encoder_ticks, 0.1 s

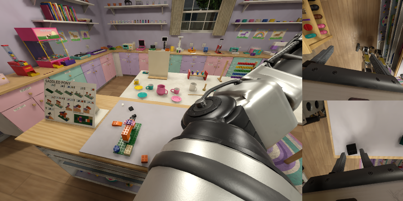R joints 47 131 -139 137 -164 21 11, -31 -399 55, 0 0 -100, 57 -82 0, 42. L joints -5 115 19 107 117 -95 23, 351 395 377, 0 0 -100, 0 -100 0, 110. Torso joints 432. Base. Head -58 36. Camera 86 -74 561, 43 -69 -59, -85 -53 0
2588,3536,470,3603,185,2287,2169,42,1989,3353,2263,3260,3383,972,2309,110,432,0,0,2048,1387,2457

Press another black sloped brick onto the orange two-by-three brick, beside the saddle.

2631,3525,438,3587,192,2302,2158,42,1989,3352,2263,3261,3382,972,2310,110,432,0,0,2048,1388,2457
